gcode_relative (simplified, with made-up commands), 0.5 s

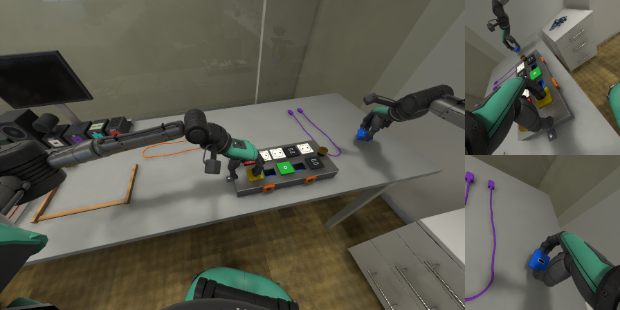R 695 -377 859, 0 -1 -100, 98 -20 0, 39, tips 15 20 124, 23 74 125, 6 73 125, -9 40 58, -21 40 53. L 419 46 868, -1 -5 -100, -41 91 -4, 46, tips 15 -15 124, 23 -76 124, 6 -75 123, -10 -41 66, -21 -39 59. Base. Head 12 40. Camera 145 18 1265, 64 16 -75, 20 -98 -3

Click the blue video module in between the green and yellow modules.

T1 G91 G1 X-0.6 Y0.2 Z2.3 A0.0 B0.0 C0.0 S25.5
T1 M100 (thumb) -1.9 -10.1 4.1
T1 M100 (index) 1.5 5.9 2.2
T1 M100 (middle) 0.7 5.5 2.5
T1 M100 (ring) -0.9 2.0 -0.9
T1 M100 (little) -0.6 1.5 -1.3
T2 G91 G1 X-0.2 Y-0.2 Z-1.2 A0.0 B0.0 C0.0 S53.2
T2 M100 (index) 0.7 -3.6 0.6
T2 M100 (middle) -0.3 -4.3 2.3
